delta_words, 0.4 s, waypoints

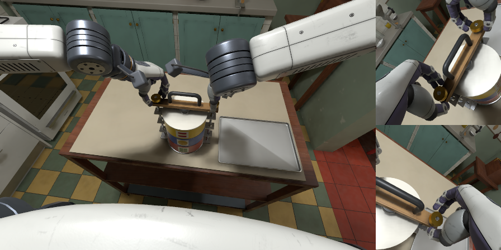R 78 360 324, 1 100 0, 23 0 97, 35, tips 15 22 124, 24 71 125, 6 71 125, -10 40 64, -22 39 58. L -97 360 344, 0 100 0, -64 0 -77, 34, tips 15 -22 125, 24 -71 126, 7 -72 125, -10 -40 65, -22 -39 59. Base. Head 7 56. Camera 602, 0 83 56, 100 0 0

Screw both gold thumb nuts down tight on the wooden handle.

R left 1 down 1 ccw 44 open 1t500500500i500500500m500500500r500500502l500501501 L left 1 away 1 ccw 45 open 1t500501500i500500500m500500500r500500500l500500500 B500500500 E501500
